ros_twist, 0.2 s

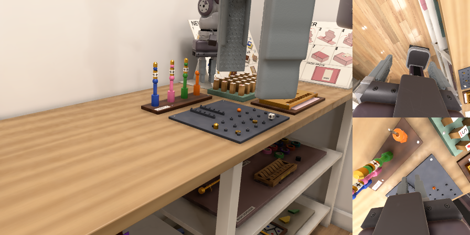R 320 -526 86, 0 0 -100, -100 -6 0, 20. L 470 198 254, 0 0 -100, 0 -100 0, 94. Base. Camera 576 457 303, -15 -93 -33, -99 15 3

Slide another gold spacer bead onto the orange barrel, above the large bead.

right_twist: {linear: {x: -0.019, y: 0.214, z: -0.037}, angular: {x: 0.01, y: 0.03, z: -0.18}}
right_gripper: {position: 0.020}
left_twist: {linear: {x: 0.000, y: 0.000, z: 0.000}, angular: {x: 0.00, y: 0.00, z: 0.00}}
left_gripper: {position: 0.094}
cmd_vel: {linear: {x: 0.000, y: 0.000}, angular: {z: 0.00}}
